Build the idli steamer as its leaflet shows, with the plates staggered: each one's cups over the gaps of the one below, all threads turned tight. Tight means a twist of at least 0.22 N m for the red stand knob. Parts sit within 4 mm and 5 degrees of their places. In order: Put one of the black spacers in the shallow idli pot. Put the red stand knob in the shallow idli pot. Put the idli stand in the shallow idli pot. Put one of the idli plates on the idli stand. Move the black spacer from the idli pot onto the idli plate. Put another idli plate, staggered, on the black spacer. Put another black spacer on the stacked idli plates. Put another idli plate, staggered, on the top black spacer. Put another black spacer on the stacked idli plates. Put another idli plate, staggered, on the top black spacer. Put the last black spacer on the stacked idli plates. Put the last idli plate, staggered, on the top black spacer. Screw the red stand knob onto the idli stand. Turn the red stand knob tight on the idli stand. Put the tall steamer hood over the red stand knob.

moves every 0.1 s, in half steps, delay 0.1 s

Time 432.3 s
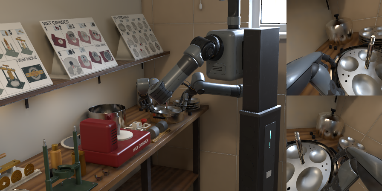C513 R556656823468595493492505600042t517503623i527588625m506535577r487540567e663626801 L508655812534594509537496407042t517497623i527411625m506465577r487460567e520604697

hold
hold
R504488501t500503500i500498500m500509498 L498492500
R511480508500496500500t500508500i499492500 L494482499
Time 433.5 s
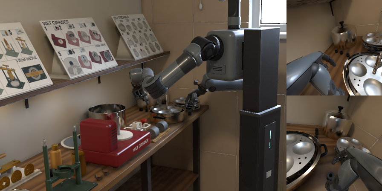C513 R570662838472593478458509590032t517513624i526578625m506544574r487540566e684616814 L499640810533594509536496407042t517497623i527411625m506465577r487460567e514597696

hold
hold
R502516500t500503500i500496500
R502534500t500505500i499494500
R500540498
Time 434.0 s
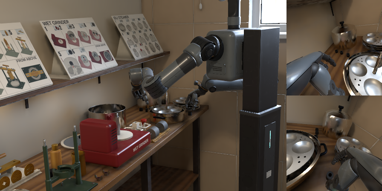C513 R571663838472593478458509590029t517515624i526577625m506544575r487540567e685616814 L498640810533594509536496407042t517497623i527411625m506465577r487460567e514597696

R500536498t500504500i499494500
R502520500t500504500i499493500
R502506500t500504500i499493500
Rt500504500i499493500
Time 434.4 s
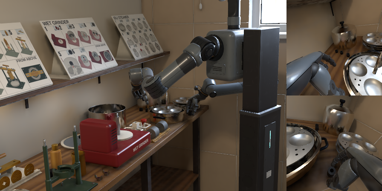C513 R571670838472593478458509590020t517520624i526570625m506544575r487540567e684617812 L498640810533594509536496407042t517497623i527411625m506465577r487460567e514597696

Rt500505500i499493500
Rt500505500i499492499
Rt500505500i499492499
Rt500505500i499492499
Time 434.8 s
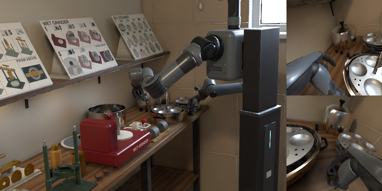C513 R571670838471593478458508590011t517525624i525562626m506544575r487540567e684617812 L498640810533594509536496407042t517497623i527411625m506465577r487460567e514597696

Rt501504499i500495499
Rt501508498i499492497m500500498r500500498
Rt501510497i499490496m500500497r500500497
hold
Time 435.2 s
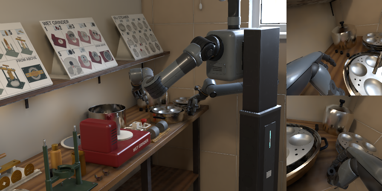C513 R571670838472593478458509590009t516526624i525560626m506544574r487540566e684617812 L498640810533594509536496407042t517497623i527411625m506465577r487460567e514597696

Rt502511497i499488496m500500497r500500497
R500500500m500500497r500500497
R500488500t503510498m500500497
R498472500t502509499i499490497m500500497r500500497
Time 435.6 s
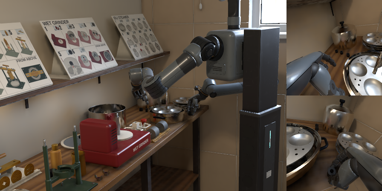C513 R571670838472593478458509590008t516527623i525560625m506544570r487541562e684617812 L498640810533594509536496407042t517497623i527411625m506465577r487460567e514597696

R492446497500496500500t502506499i499493498m500500497
R483424495500492500500t502505499i499494498r500501498e491488531
R467408493500486500500t503507499e475490545
R453400487500480500500t502506499r500501500e458494552
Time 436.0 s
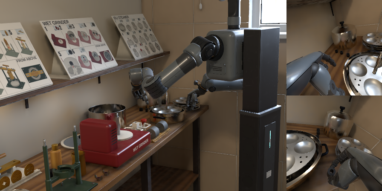C513 R569659837472593477455509589009t516526624i525559625m506544567r487541560e684615815 L498640810533594509536496407042t517497623i527411625m506465577r487460567e514596696

R448398484500478500500m500500501r500500501e443494554
R442398483500478500500t502507499i500493498
R435404476500476500500
R428414467500476500500
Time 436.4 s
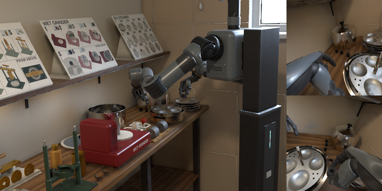C513 R558637834476593473442508581009t516526624i525560625m506544567r487541560e672614827 L498640810533594509536496407042t517497623i527411625m506465577r487460567e514597696

R420434455500476500500m500500501
R415454448498478500500t501506499 L500500500
R424478452500482500500
R441498461500486500500t501507499
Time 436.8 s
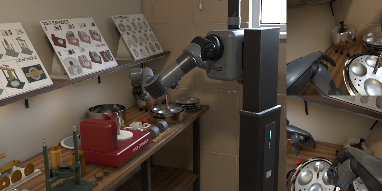C513 R541622825481593469429509570009t517526624i525560626m506544568r487541560e650612834 L498640810533594509536496407042t517497623i527411625m506465577r487460567e514597696

R467514479t501508498i499492497m500500499
R489522492500498502500t502509498i499491497m500500498r500501499
R498518498i499492497r500501498
Rt502506499i499494499r500500499
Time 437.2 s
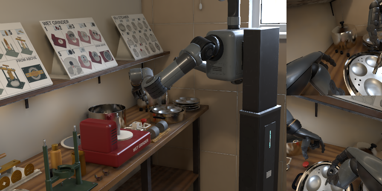C513 R532624819484593468424509565009t516526624i525559625m506544567r487541560e642612833 L498640810533594509536496407042t517497623i527411625m506465577r487460567e514597696

Ri499494498m500500501r500499501
hold
hold
R502506502
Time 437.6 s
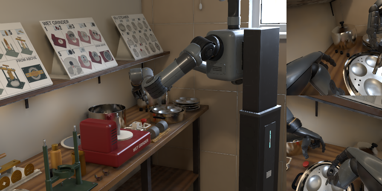C513 R532625819483593468424508565009t516526624i525560626m506544567r487541560e643612833 L498640810533594509536496407042t517497623i527411625m506465577r487460567e514597696

R501512504498500498500
R499514504
R500516502
R500524498e510500500
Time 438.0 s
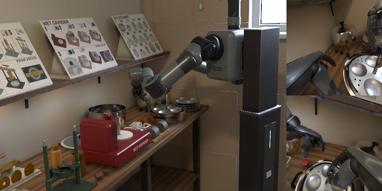C513 R532627820484593468424510565009t516526624i525560625m506544568r487541560e643613833 L498640810533594509536496407042t517497623i527411625m506465577r487460567e514597696

R502532500
R502546500
R500560500
R500566500
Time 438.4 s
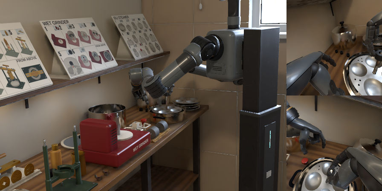C513 R532635820484593468424510564009t516526624i525560625m506544568r487541560e646613832 L498640810533594509536496407042t517497623i527411625m506465577r487460567e514596696

R500566500
R500558500
R500550500
R500536500
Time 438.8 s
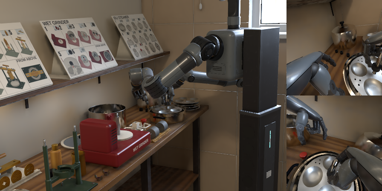C513 R532649820485593468424510564009t516526624i525560625m506544568r487541560e648616828 L498640810533594509536496407042t517497623i527411625m506465577r487460567e514596696

R500522500
R500510500
hold
hold
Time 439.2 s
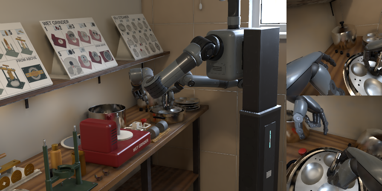C513 R532654820484593468424510564009t516526624i525560625m506544568r487541560e649617827 L498640810533594509536496407042t517497623i527411625m506465577r487460567e514596696

hold
Rt501503499i500497499 L506502511
Rt500501500i500499500 L516504525
R502498502t500499500i500501500 L533508546
R503496505t500498500i500502500 L547512564
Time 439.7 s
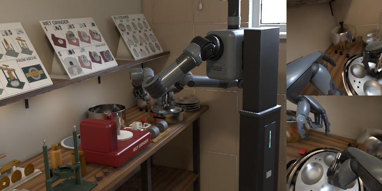C513 R532654820484593468424510565010t516526624i525560625m506544568r487541560e649617827 L500640812533594509536496407042t517497623i527411625m506465577r487460567e514597698

R505488507t500498500i500502500 L559514580
R510480512t500497500i500503500 L563516589
R525468524500504500500t500493500i501510500m500500503r500500502e521490519 L567518593
R540464541500510500500t500489500i501515500m500500505r500499504 L567518593
